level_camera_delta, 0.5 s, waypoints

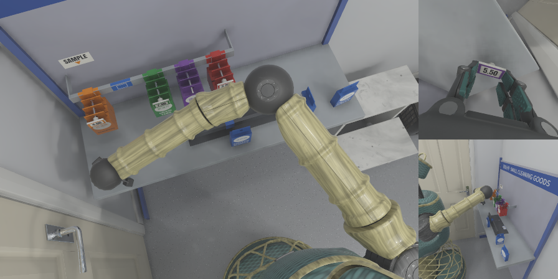R -401 1067 289, -33 89 30, -68 0 -73, 49. Camera 1115, -5 94 34, 100 5 0

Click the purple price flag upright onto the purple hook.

R551449520489562526490
